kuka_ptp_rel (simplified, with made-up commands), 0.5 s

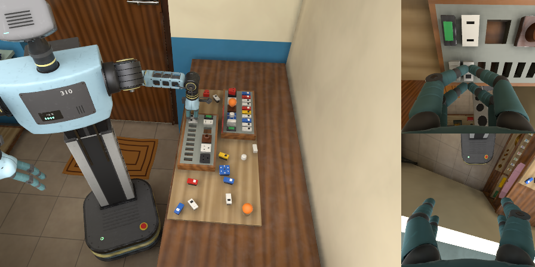R joints 127 44 -101 115 -60 93 159, 379 -130 427, 0 0 -100, 0 100 0, 112, tips 19 -66 131, 19 66 131, -19 66 131, -19 -66 131. L joints -55 -11 74 120 -131 89 -89, -46 496 88, 0 0 -100, 92 -38 0, 0, tips 19 7 129, 19 -7 128, -19 -8 128, -19 6 128. Torso joints 806. Base. Camera 926 226 1132, -62 20 -76, 30 95 0

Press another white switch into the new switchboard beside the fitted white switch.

R: PTP_REL {A1 0.04, A2 -0.60, A3 0.08, A4 -0.25, A5 0.14, A6 -0.01, A7 0.31}
L: PTP_REL {A1 1.38, A2 0.70, A3 -2.50, A4 -3.99, A5 -2.13, A6 -3.28, A7 -0.83}
L: GRIP(5.4)
L: SET_thumb({thumb_x -0.1, thumb_y 6.2, thumb_z 3.2})
L: SET_index({index_x 0.0, index_y -8.7, index_z 5.1})
L: SET_middle({middle_x 0.0, middle_y -7.2, middle_z 5.1})
L: SET_ring({ring_x 0.0, ring_y 8.4, ring_z 5.1})
